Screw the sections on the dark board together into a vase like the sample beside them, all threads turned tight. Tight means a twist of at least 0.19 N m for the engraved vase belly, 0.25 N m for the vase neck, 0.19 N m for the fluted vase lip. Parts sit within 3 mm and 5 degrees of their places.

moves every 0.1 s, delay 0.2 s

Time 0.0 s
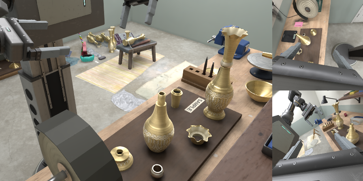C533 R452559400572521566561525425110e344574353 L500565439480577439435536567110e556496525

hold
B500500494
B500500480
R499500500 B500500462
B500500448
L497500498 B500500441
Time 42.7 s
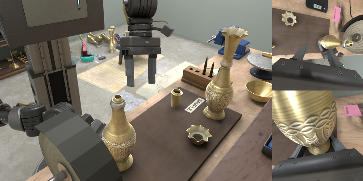C533 R493641371583546468464500407076e375631413 L508594399503591459428474436068e550506459

L536522545512460513500
L535522545512460511500e518511530
L534522546513459509500
L535521544513459507500
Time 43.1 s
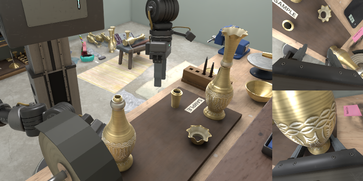C533 R493641371583546468464500407076e375631413 L523603417502597477479478405068e561513472

L532522541512462505500
L527523535510469503500
L519523525507478501500
L510522513504488500500
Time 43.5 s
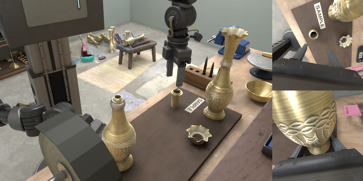C533 R493641371583546468464500407076e375631413 L537612435500600495535495406068e568518483

L503518504
L500513500
L500507499500500500500
hold
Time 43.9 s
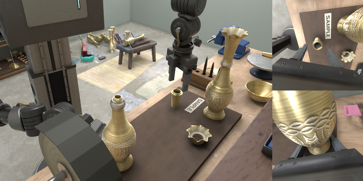C533 R493641372583546468464500407076e375631413 L541621440500600500549500413068e570525486

hold
hold
L500505501
L500511501
L500517501e500508496
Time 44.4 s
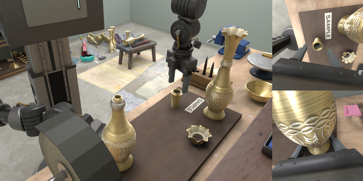C533 R493641371583546468464500407076e375631413 L541622440500600500549500413068e570526486

L501518500
L501517500
L500514500
L500509500
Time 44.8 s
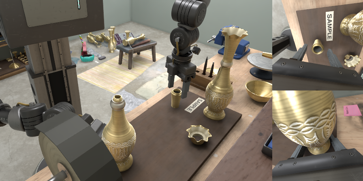C533 R493641372583546468464500407076e375631413 L541628440500600500549500413068e570529484

L500505500
hold
hold
L500500500500500500492
